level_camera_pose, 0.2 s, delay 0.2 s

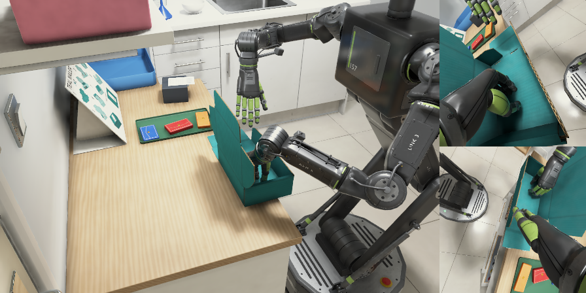R 96 653 1169, -1 90 43, 1 43 -90, 30, tips 55 104 74, 27 143 97, 5 153 102, -18 145 97, -40 120 88. L 101 769 882, 4 99 -9, 45 -10 -89, 24, tips 15 -28 124, 21 -66 126, 4 -67 125, -13 -66 121, -27 -69 109. Base. Camera 1589, -2 59 81, 100 3 0
R524663542499590543501543410030t500500500i500500500m500500500r500500500l500500500 L525692471504599491545490411024t500500500i500500500m500500500r500500500l500500500 B500500500

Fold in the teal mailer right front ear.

R541670554491590542517543412030i500501500m500500499r500500499l500502497 L527696469506599488545486412027i501495501m499500501
